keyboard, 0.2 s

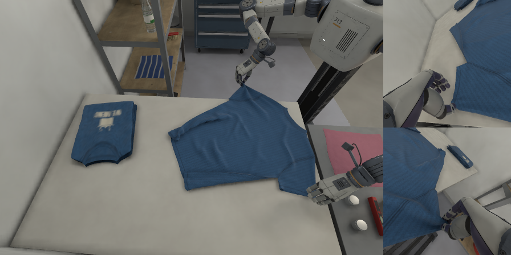R 274 799 822, 1 100 0, -95 1 -30, 1, tips 16 36 124, 22 53 126, 6 53 126, -12 47 122, -27 49 110. L 477 779 197, 1 100 0, 95 -1 30, 40, tips 15 -19 124, 21 -74 125, 4 -75 125, -12 -74 121, -27 -76 109. Base. Camera 1641, -2 84 54, 100 2 0

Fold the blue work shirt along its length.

R> x1 L> f12 s2 x1
